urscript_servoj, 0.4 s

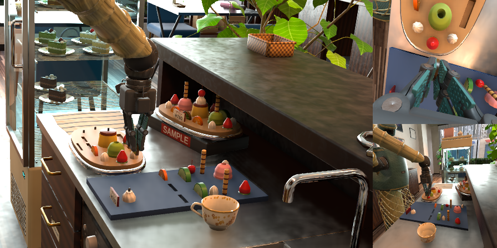R joints 130 39 39 115 -69 -57 -46, 667 -202 103, 0 2 -100, 98 21 1, 7. Torso joints 583. Base. Camera 466 -1686 657, 21 93 -31, 98 -19 8
servoj([2.2634, 0.6877, 0.6791, 2.0157, -1.2044, -1.0031, -0.8038])
rq_move(239)
set_torso([0.583])
set_base([0.000, 0.000, 0.0000])

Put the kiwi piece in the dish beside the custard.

servoj([2.2814, 0.5959, 0.7339, 2.1169, -1.1776, -0.9567, -0.6420])
rq_move(255)
set_torso([0.582])
